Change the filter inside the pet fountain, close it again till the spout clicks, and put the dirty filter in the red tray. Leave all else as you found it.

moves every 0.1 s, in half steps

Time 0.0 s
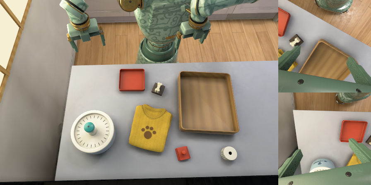C565 R445665385500600500596501527110e429605456 L555672394500600500596500527110e622621423

hold
hold
R497504497497500497500
R496510490494500492500
R493516482491500486500
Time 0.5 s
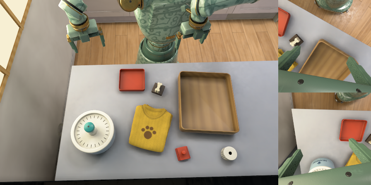C565 R445666384503600498596498527110e427607456 L555672394500600501596500527110e622621423

R493524473488500480500 L500498503
R494532466486500478500e455562495
R500540458484500473500e450576488
R511546446481498470500e452586478
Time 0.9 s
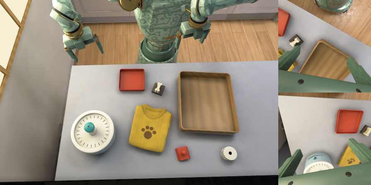C565 R443673377520597488595484528110e418620454 L555672395500600500596500527110e622621423

R522550435480494469500e456594468
R539552426477492469500e464602454 L500500500
R559552417477488469500e475604442
R580548413476484471500e489600428
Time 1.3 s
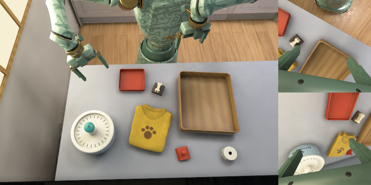C565 R450683363541588476588469536110e410642444 L555672394500600500596500527110e622621423

R602538410476480473500e503596414
R625526412476476476500
R645514421474472480500
R658502433474468483500e550546395
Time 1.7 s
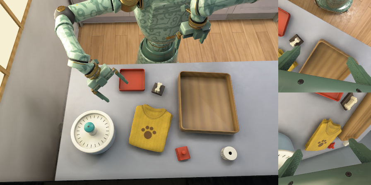C565 R478692341564572472570461560110e414661422 L555672394500600500596500527110e622621423

R665488446474466489500e561526398
R664476456472468495500e570508403
R658472470472468497500e574496413
R648466483472470500500e576482423
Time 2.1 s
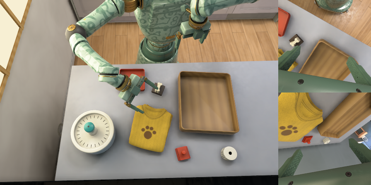C565 R514688331574563477550472582110e430664400 L555672394500600500596500527110e622621423

R634466492472472503500e571472436
R616468499473476505500e563468450
R596472505477480506500e558468461
R578474506480484506500e551472471
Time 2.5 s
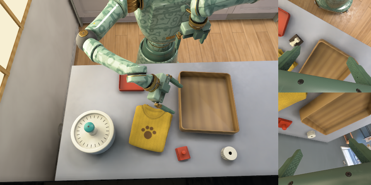C565 R541682330576562479533491594110e445657388 L555672394500600501596500527110e622621423

R558480506484488504500e539476480
R537488505489492503500e523484488
R517492503
hold
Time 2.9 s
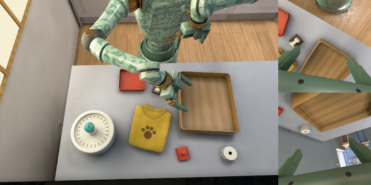C565 R550679330576562479527500596110e451653385 L555672394500600501596500527110e622621423

hold
hold
hold
B501498498
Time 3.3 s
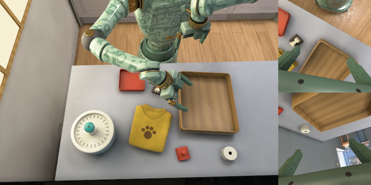C565 R550678330576562479527500596110e451653385 L555672394500600501596500527110e622621423

B503490489
B507478475
B510466460
B513456448
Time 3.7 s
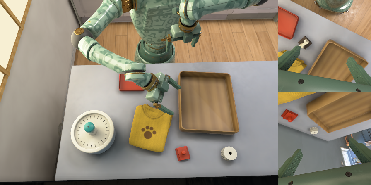C565 R531678325574562473534500594110e435653386 L541672388499600500598501520110e609621412

B514448440
B515443435
B516442434
B515445436
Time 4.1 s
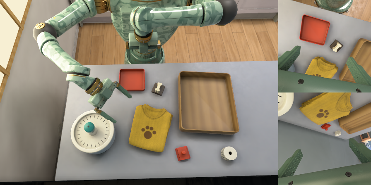C565 R474678317567562459552500586110e394653396 L497672377500600501600500501110e569621387

B514450442
B512457450
B510467462
B506479476
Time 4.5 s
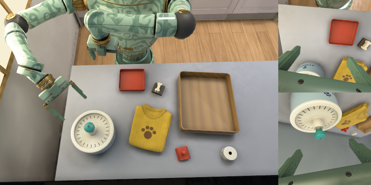C565 R430679319561561450564499577110e363653409 L461672375500600501599500485110e535621374

B503491490
hold
hold
hold
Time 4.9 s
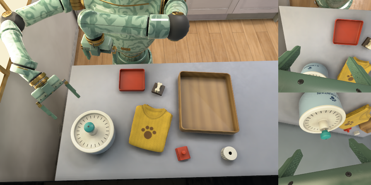C565 R426678319560562449566500576110e359653411 L458672375500600501599500484110e531621372

hold
hold
hold
R500502500500500500460 L497500483494500500460
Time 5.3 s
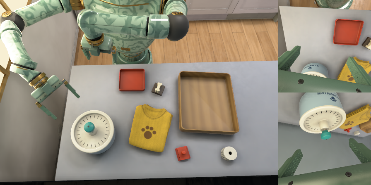C565 R426678319560562449566500575110e359653411 L458672375500600501599500484110e531621372

R499504501500500500460 L493500462489500503460
R497508500500500500462 L488500438483502503460
R497510500 L484502417476502504484
R497512500 L481502408473502505500
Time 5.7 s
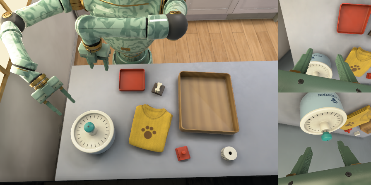C565 R425680319559562449566500575060e359654411 L455672361498599488599500483055e529620373

R497514500 L479500404472502506500
R496516499 L481500403470502505500
R496514499 L482500404470502505500
R497512500499500501500 L481500408472502506500
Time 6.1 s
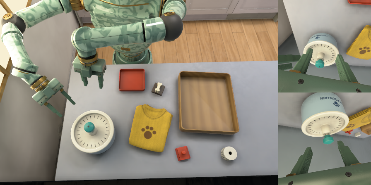C565 R424684318560562449566500575060e359656411 L451673343495595471598500482055e525622373

R497510500 L482498412475502506500
R500506500 L487498434479500504500
R500504500 L491498458486500503500
L496498479492500500500
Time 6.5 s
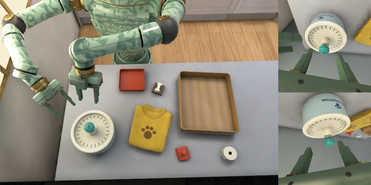C565 R424686318559562448566500576060e359657411 L448673325491589455598500481055e522625372

hold
L500500500499500501500
hold
hold
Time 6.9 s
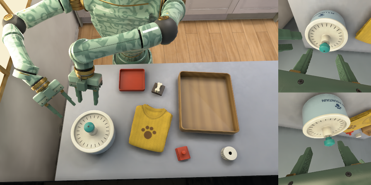C565 R424686318559562448566500575060e359657411 L448673324491588453598500481055e522625372

L500498503
hold
R500498503 L500496503
L500496503
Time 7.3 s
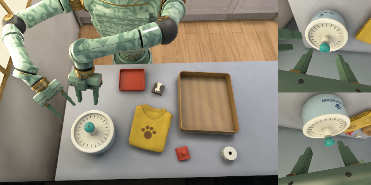C565 R424686318559562448566500575060e359657411 L447673324491588453598500481055e522625372

hold
L500500503
hold
hold
R500496503 L501496501
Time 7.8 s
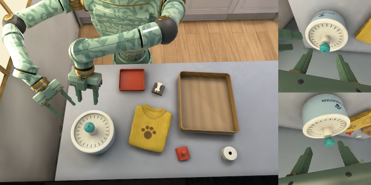C565 R424686318559562448566500575060e359657411 L447673324491588453598500481055e522625372

R500494503e497502500 Le503506497
Re496510496 L500496503e501512496
Re494516494 Le501514496
R500498500e494516494 L500498500e501514496
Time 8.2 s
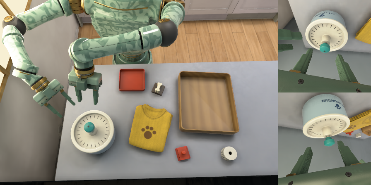C565 R423686318559562448566500575060e358659411 L447673324491588453598500481055e522627371

R501498501e496514496 L501498501e500512497
R501500501e497510497 L501498501e501508499
Le500502500
hold
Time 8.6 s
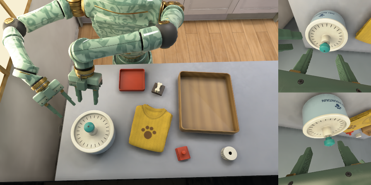C565 R424686318559562448566500575060e357661410 L447672324491588453598500481055e522629371

hold
hold
hold
R511508494 L498510487
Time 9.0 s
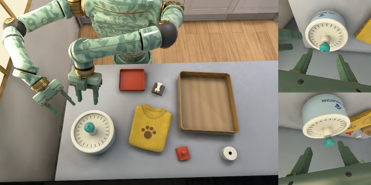C565 R424686318559562448566500575060e357661410 L447673324491588453598500481055e522629371

R524518487 L498522470
R539532477 L500536452
R549538473 L498542442
R541532478 L498534451
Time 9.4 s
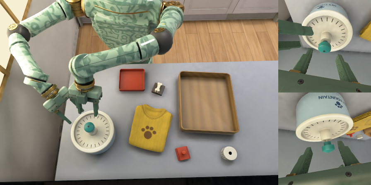C565 R433693313559562449565500576060e362664404 L447681313491588454598500481055e519635369

R527520487499498499500 L500524466
R514510494 L498510484
R504502499500500500500
hold
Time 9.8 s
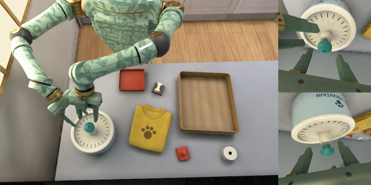C565 R435695311560562449565500576060e365666401 L447683310491588453598500481055e517638368

L501498501
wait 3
L500498500
hold
hold
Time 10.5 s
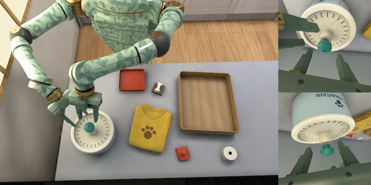C565 R435695311560562449565500576060e365666401 L447683309491588453598500481055e517638368

L501500501
hold
R503502500497500497500
R507508496494500492500
R513516493487500485500
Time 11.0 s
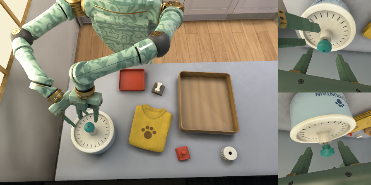C565 R436697311563557447565500576060e364667401 L447683309491588453598500481055e517638368

R517524489481500479500
R520528486479500476500 L499508496
R520526483479502473500 L498526487
R525524477483502480500e517552494 L496542479499502499500
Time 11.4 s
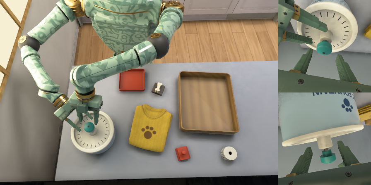C565 R441703307571537439565500576060e365681403 L446687307491588453598500481055e516640367

R535526470 L494552475
R535520470 L497546477500500500500
R525512480 L498528484
R513504493 L497512494
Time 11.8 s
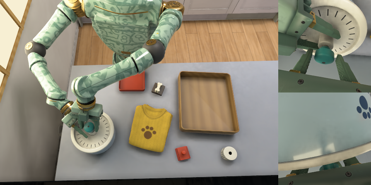C565 R447707301571534439565500576060e371686398 L445696303491588453598500481055e513647366

R504500499 L500504500
hold
hold
R500498503500500500474 L499498501500500500482
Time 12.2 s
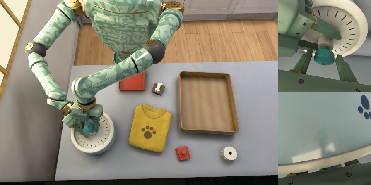C565 R447707301571534439565500576060e372686397 L446696302491588453598500481049e513648366

hold
hold
R500498500
L501498501500500500495
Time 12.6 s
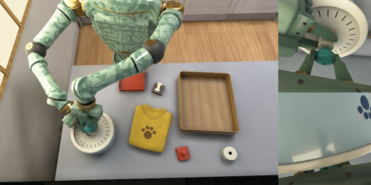C565 R447707301571534439565500576038e372686398 L445696303491588453598500481041e512648366

R501498501500500500494
hold
hold
R499502501
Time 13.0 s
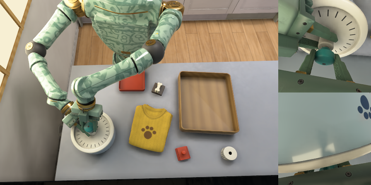C565 R447707301571534439565500576038e372686397 L445696303491588453598500481041e513648366

R499506501
R501510501 L500490503
R501514501 L500480503
R501516501 L500466503
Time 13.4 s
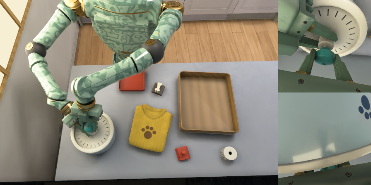C565 R447707301571534438565500576038e372686398 L445696302491588453598500481041e512647366

R500518503 L501456504
L504458510
L513454521
L526474551
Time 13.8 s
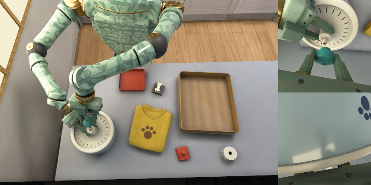C565 R447707301571533438565500576038e372687398 L447685307491588453598500481041e515641367

R501516501 L538498579
R501506501 L548510591
R500490500 L548516594e578480498
R500468500 L543530590503500500500
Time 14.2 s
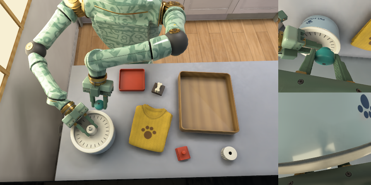C565 R447707301571534439565500576038e372686398 L456687324491587452598500480041e532634366

R501444501 L539546580
R500434503 L529572559
R497432503 L516596535
R489434500e492460500 L507606515
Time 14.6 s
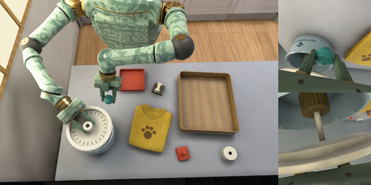C565 R447692301571535439565500576038e370678397 L463705337491588453598499481041e538638364

R477440500e489464506 L501604507
R445460499500504500500 L499590504
R412482498499508499500 L500576503
R397496497499510499500 L500558503
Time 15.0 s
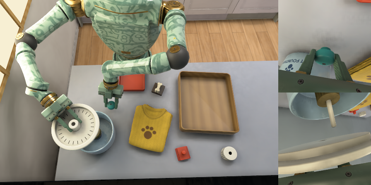C565 R432685301569534436568500573038e366674400 L463724337491588453598499481041e536650361

R394498494500510500500 L500544503
R398496495500508500500 L501528501
R402496497500508500500e479502524 L501518501
R422498497500508500500e485498519
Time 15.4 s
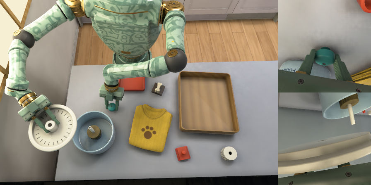C565 R410685300564534431573500568038e360676407 L463730337491588453598499481041e535654360

R446496498e492500509
R475498497
hold
R501498501
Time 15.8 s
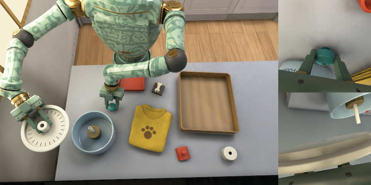C565 R405685299564534431574500568038e359676408 L463730337491588453598499481041e535654360

hold
L500498500
hold
hold
hold
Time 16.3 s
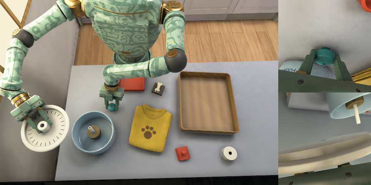C565 R405685299564534431574500568038e359676408 L463730337491588453598500481041e535654360

L501498501500500500523
hold
hold
hold
hold
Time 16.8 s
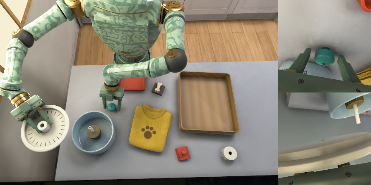C565 R405685299564534431574500568038e359676408 L463729337491588453598500481064e535654360

L500484503
L500462503499500501522
L499432501
L500406500
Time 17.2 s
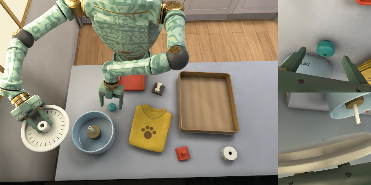C565 R405685299564534431574500568038e359676408 L462721337491588453598500481086e536649361

L500394497
L496394493
L478410471
L463434444
